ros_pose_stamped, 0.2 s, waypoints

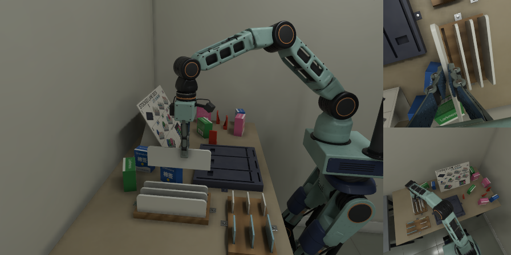R 589 241 165, 1 1 -100, 0 100 1, 7. Base. Camera 477 1084 570, 10 -93 -35, -99 -11 2
pose: {position: {x: 0.5885, y: 0.2415, z: 0.1653}, orientation: {x: 0.002, y: 1.000, z: 0.003, w: 0.003}}
gripper: {position: 0.0069}
base: {forward: 0.0000, left: 0.0000, turn_left: 0.000}

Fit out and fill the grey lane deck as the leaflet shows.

pose: {position: {x: 0.5727, y: 0.2050, z: 0.1756}, orientation: {x: 0.002, y: 1.000, z: 0.004, w: 0.002}}
gripper: {position: 0.0000}
base: {forward: 0.0000, left: -0.0003, turn_left: 0.000}
